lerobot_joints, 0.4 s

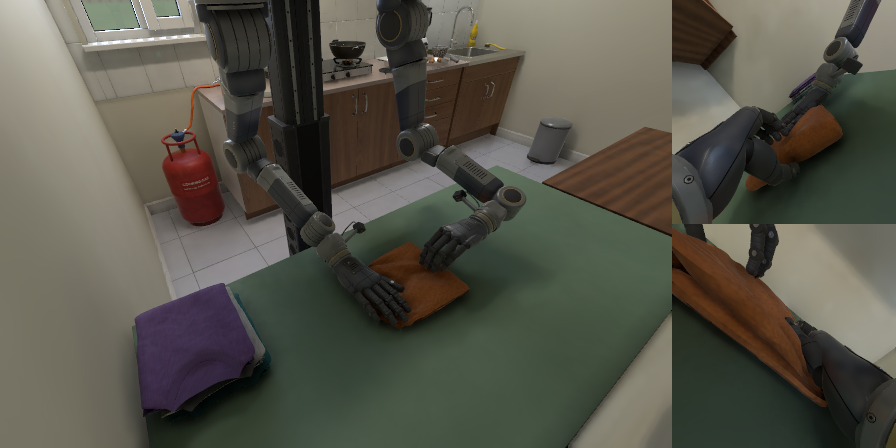R joints 2 -20 -14 82 60 8 -62, 423 -114 754, 48 5 -88, 87 8 48, 30, tips 56 104 74, 27 144 97, 5 153 102, -17 145 97, -40 123 85. L joints 14 20 -13 54 78 -91 -106, 437 38 833, -1 -61 -79, 2 79 -61, 45, tips 15 -17 125, 22 -77 125, 4 -77 125, -13 -77 122, -28 -79 110. Torso joints 658. Base. Camera 748 -432 1354, -66 43 -61, 56 83 -2
{"right_j1.pos": 2.4, "right_j2.pos": -20.3, "right_j3.pos": -14.0, "right_j4.pos": 81.8, "right_j5.pos": 60.4, "right_j6.pos": 7.7, "right_j7.pos": -62.2, "right_grip.pos": 31, "right_thumb_x.pos": 55.8, "right_thumb_y.pos": 103.8, "right_thumb_z.pos": 74.2, "right_index_x.pos": 26.7, "right_index_y.pos": 143.5, "right_index_z.pos": 96.9, "right_middle_x.pos": 4.5, "right_middle_y.pos": 153.5, "right_middle_z.pos": 102.0, "right_ring_x.pos": -17.2, "right_ring_y.pos": 144.6, "right_ring_z.pos": 97.0, "right_little_x.pos": -39.9, "right_little_y.pos": 122.7, "right_little_z.pos": 85.0, "left_j1.pos": 14.4, "left_j2.pos": 20.5, "left_j3.pos": -12.8, "left_j4.pos": 54.3, "left_j5.pos": 78.2, "left_j6.pos": -90.5, "left_j7.pos": -106.5, "left_grip.pos": 47, "left_thumb_x.pos": 15.2, "left_thumb_y.pos": -16.5, "left_thumb_z.pos": 124.6, "left_index_x.pos": 21.5, "left_index_y.pos": -77.0, "left_index_z.pos": 125.3, "left_middle_x.pos": 3.8, "left_middle_y.pos": -77.0, "left_middle_z.pos": 125.2, "left_ring_x.pos": -13.0, "left_ring_y.pos": -77.4, "left_ring_z.pos": 121.8, "left_little_x.pos": -27.8, "left_little_y.pos": -78.9, "left_little_z.pos": 109.6, "t1.pos": 658.3, "forward.pos": 0.0, "left.pos": 0.0, "turn_left.pos": 0.0}

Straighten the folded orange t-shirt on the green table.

{"right_j1.pos": 2.0, "right_j2.pos": -20.2, "right_j3.pos": -13.9, "right_j4.pos": 81.5, "right_j5.pos": 60.2, "right_j6.pos": 8.0, "right_j7.pos": -62.0, "right_grip.pos": 30, "right_thumb_x.pos": 55.6, "right_thumb_y.pos": 103.9, "right_thumb_z.pos": 74.3, "right_index_x.pos": 26.7, "right_index_y.pos": 143.1, "right_index_z.pos": 97.3, "right_middle_x.pos": 3.9, "right_middle_y.pos": 153.1, "right_middle_z.pos": 102.1, "right_ring_x.pos": -17.2, "right_ring_y.pos": 144.6, "right_ring_z.pos": 97.0, "right_little_x.pos": -40.0, "right_little_y.pos": 122.8, "right_little_z.pos": 84.6, "left_j1.pos": 16.2, "left_j2.pos": 19.4, "left_j3.pos": -17.8, "left_j4.pos": 61.4, "left_j5.pos": 72.0, "left_j6.pos": -87.5, "left_j7.pos": -100.0, "left_grip.pos": 46, "left_thumb_x.pos": 14.6, "left_thumb_y.pos": -18.5, "left_thumb_z.pos": 124.5, "left_index_x.pos": 20.6, "left_index_y.pos": -76.0, "left_index_z.pos": 125.2, "left_middle_x.pos": 3.8, "left_middle_y.pos": -76.7, "left_middle_z.pos": 125.2, "left_ring_x.pos": -13.0, "left_ring_y.pos": -73.4, "left_ring_z.pos": 121.8, "left_little_x.pos": -27.8, "left_little_y.pos": -75.9, "left_little_z.pos": 109.6, "t1.pos": 657.7, "forward.pos": 0.1, "left.pos": 0.0, "turn_left.pos": 0.0}
